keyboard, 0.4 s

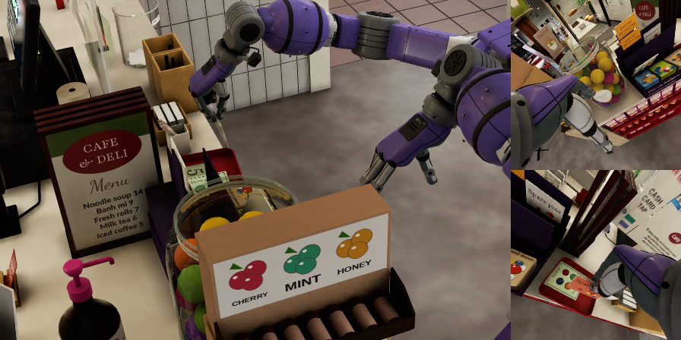R -154 935 1472, 10 99 10, -98 12 -18, 0, tips 15 40 124, 17 54 126, 6 45 63, -10 43 56. L 171 815 1033, 0 100 0, 94 0 33, 96, tips 15 12 123, 21 -106 124, 4 -106 125, -13 -107 122. Camera 1123, -4 59 80, 100 7 0

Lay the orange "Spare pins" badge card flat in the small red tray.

R> a5 f73 w34 i3 e3 l6 thumb 1 -1 0
